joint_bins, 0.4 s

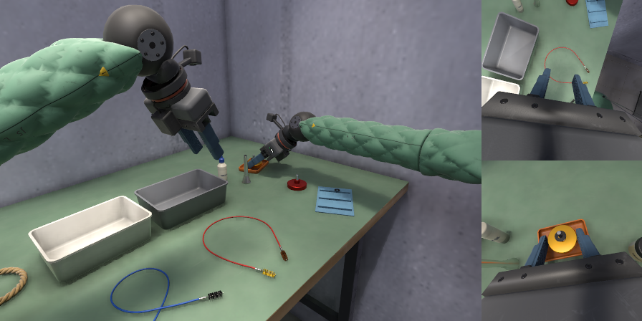R joints 60 12 -58 51 -100 44 -38, 1085 43 25, 43 64 -63, 83 -56 0, 55. L joints 43 50 -40 127 -116 86 14, 682 187 215, 35 -35 -87, -71 -71 0, 43. Torso joints 704. Camera 172 168 387, 93 -8 -36, -10 -99 -4

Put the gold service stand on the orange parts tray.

128 127 128 126 129 128 126 150 128 128 128 128 128 128 128 101 128
